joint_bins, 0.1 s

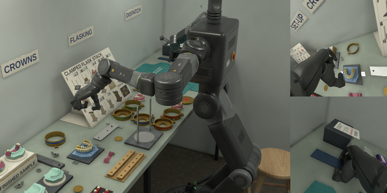R joints 74 61 -122 47 -117 37 -62, 459 -726 -1, 29 -4 -96, -5 -100 3, 20, tips 17 22 107, 17 70 108, 6 45 63, -10 43 55, -22 42 51. L joints 108 98 -111 121 56 -65 55, 373 482 194, 0 0 -100, -90 -43 0, 28, tips 16 -17 107, 16 -77 107, 7 -43 74, -10 -40 66, -21 -39 60. Torso joints 382. Base. Camera -445 1681 944, 38 -82 -43, -91 -42 0

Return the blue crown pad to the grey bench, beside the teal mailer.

128 128 128 128 128 128 128 68 127 125 128 127 132 128 128 127 131 128 127 130 128 127 129 128 128 128 128 128 128 128 74 128 128 128 128 128 128 128 128 128 128 128 128 128 128 128 128 128 128 128
